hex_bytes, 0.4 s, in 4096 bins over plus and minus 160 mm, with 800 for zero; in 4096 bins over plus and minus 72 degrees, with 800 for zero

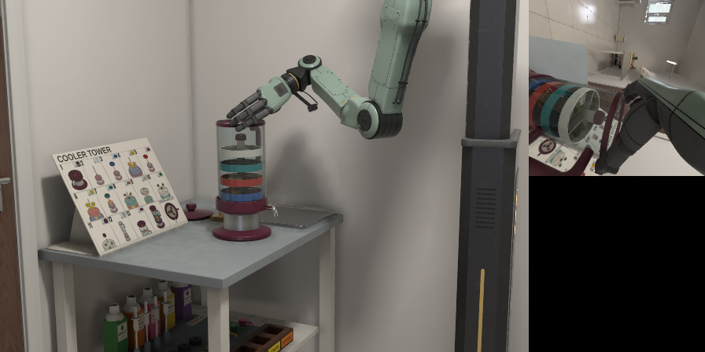R -62 217 2123, -81 57 16, -19 0 -98, 115, tips 19 -21 144, 28 132 145, 6 132 148, -16 125 146. Camera 548, 0 17 98, 100 1 0

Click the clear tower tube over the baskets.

7EA81A7F58008008000008137F77FE7F37FD802800800800800800800
